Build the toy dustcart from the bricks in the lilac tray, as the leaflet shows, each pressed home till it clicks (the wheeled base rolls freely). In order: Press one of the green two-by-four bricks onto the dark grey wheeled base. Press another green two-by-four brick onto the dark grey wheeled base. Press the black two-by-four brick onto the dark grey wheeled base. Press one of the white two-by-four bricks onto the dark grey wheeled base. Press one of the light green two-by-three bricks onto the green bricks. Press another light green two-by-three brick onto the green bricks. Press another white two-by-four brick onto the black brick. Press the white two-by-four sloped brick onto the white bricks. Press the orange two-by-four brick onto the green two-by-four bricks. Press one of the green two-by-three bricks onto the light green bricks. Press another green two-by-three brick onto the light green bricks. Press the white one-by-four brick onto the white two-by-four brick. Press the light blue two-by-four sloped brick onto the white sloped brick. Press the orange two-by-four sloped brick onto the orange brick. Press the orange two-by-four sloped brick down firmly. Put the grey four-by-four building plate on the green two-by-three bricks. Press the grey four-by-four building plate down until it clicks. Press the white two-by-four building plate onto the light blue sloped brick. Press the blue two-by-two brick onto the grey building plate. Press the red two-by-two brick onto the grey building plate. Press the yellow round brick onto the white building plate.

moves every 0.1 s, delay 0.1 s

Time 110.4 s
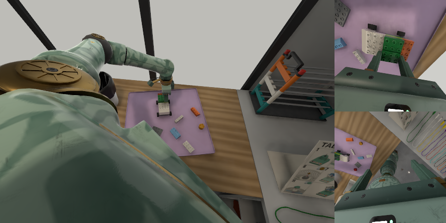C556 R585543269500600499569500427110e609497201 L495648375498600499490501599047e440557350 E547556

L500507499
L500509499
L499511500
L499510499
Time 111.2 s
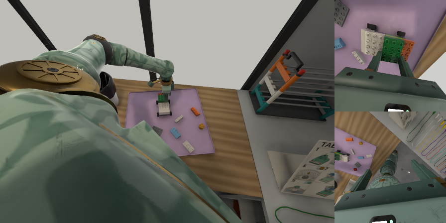C556 R585543269500600500569500427110e610497202 L495649376498600499490500599047e441557350 E547556

L500501499
hold
hold
hold
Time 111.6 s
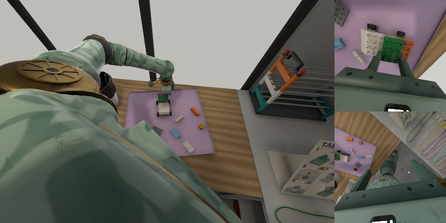C556 R585543269500600500569500427110e610497201 L495649375498600499490500599047e441557350 E547556

L500501500500500500529
L500500500
L500498500
L500494500
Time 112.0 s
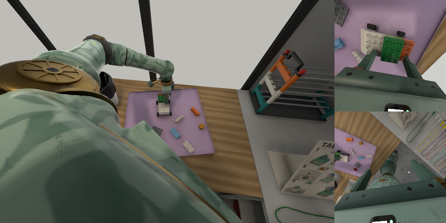C556 R585543269500600499569500427110e610497201 L495649375498600499490500599076e441557350 E547556

L499486499
L501481497500503500500
L511487486500511500500
L520497474500519500500
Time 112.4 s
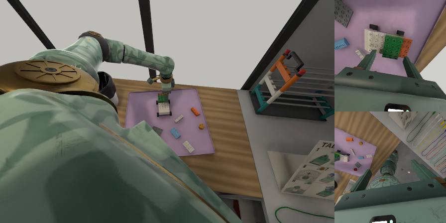C556 R585543269500600499569500427110e610497201 L496644374498600500494500600076e439555350 E547556

L524506468500526500500
L524512468500531500500
L523516468500532499500
L522518469500532499500e520512500
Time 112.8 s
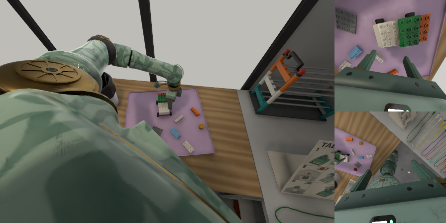C556 R585543269500600499569500427110e609497201 L506647361498600500534500594076e443558351 E547556

L523522470500531499500
L523525471499529499500
L515523479499520499500
L507519489500510500500
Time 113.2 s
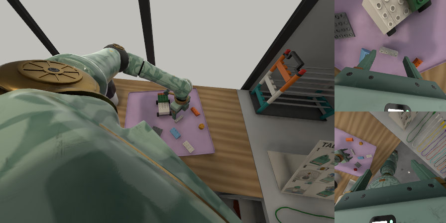C556 R585542269500600499569500427110e609497201 L516657349500600500571501570076e453564350 E547556

L502512497500504500500
L500506499
L500501500
hold
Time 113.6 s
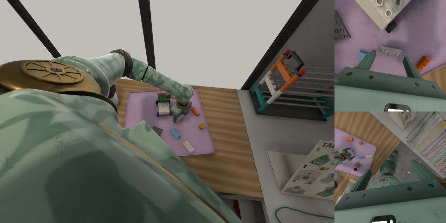C556 R585542269500600499569500427110e609497201 L517661347500600499575501566076e456568348 E547556

hold
hold
L499504500501499500500
L499509500
L500511499
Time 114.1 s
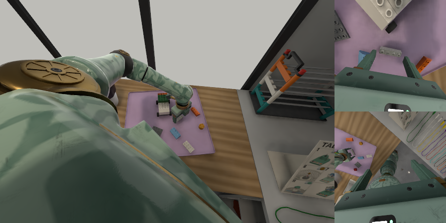C556 R585542269500600499569500427110e609497201 L517663347500600500575500567076e456568348 E547556

L500511499
L500509500
L500505500
hold
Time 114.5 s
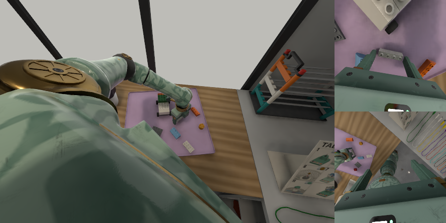C556 R585542269500600499569500427110e609497201 L517667347500600500575500567076e458571347 E547556

L499500500
hold
hold
L500500499500500500476
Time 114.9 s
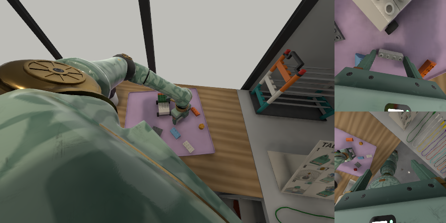C556 R585542269500600499569500427110e609497201 L517667347500600500575500567076e458571347 E547556

hold
hold
hold
L500498500
L500494500
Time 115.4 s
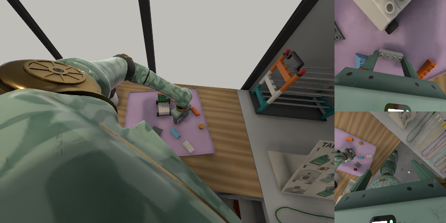C556 R585542269500600499569500427110e609497201 L517667347500600500575500567063e458571347 E547556

L499487500
L498477501500501500500
L496469504500504500500
L486465510499512500500
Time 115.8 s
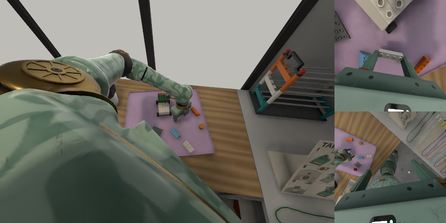C556 R585542269500600499569500427110e609497201 L516660347500600501575500566063e456568348 E547556

L476464517499519500500
L470466521500524500500
L467471523500525500500
L465475526500525500500
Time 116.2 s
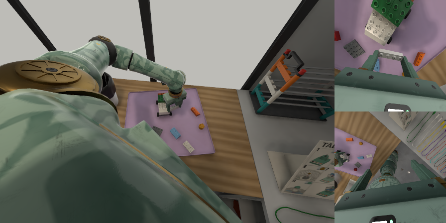C556 R585542269500600499569500427110e610497201 L506645355501600500591499541063e444558350 E547556

L465481526500523501500
L473493520500517501500
L484506511500509500500
L493510505500504500500
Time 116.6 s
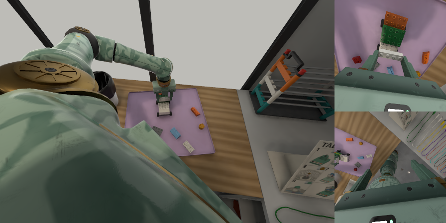C556 R585542269500600500569500427110e610497201 L493639364500600500599500513063e432551349 E547556

L498508501
L500504500
hold
hold
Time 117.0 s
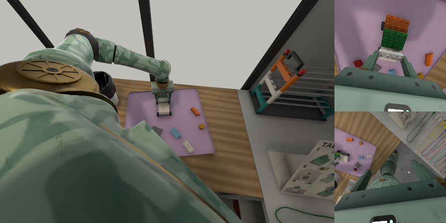C556 R585542269500600499569500427110e609497201 L492642365500600500599500511063e432553348 E547556

hold
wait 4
L500506500500500501500
L500512500
L500513501500500501500
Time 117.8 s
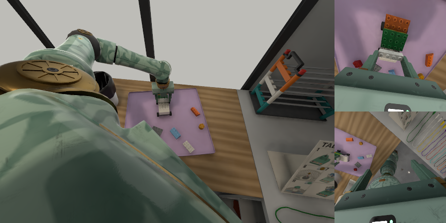C556 R585542269500600499569500427110e609497201 L492644365499600500599501511063e432553349 E547556

L499510501
L499507501
L500504500
hold
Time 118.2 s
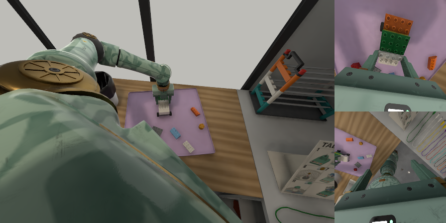C556 R585542269500600499569500427110e609497201 L492648366499600500599501511063e434555349 E547556

L500501500
L500503500
L500505499
L500507499
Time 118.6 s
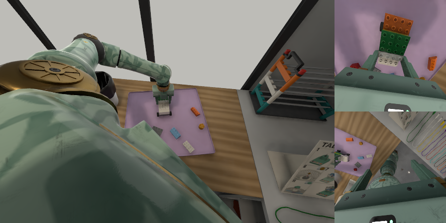C556 R585542269500600500569500427110e610497201 L492649366499600500599501511063e435556349 E547556

L499508499
L499508499
hold
L499504500
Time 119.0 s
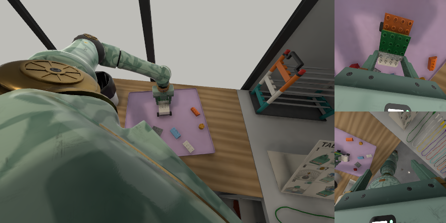C556 R585542269500600500569500427110e610497202 L492650366500600500599500511063e435556349 E547556

L500501500
hold
hold
L499501499
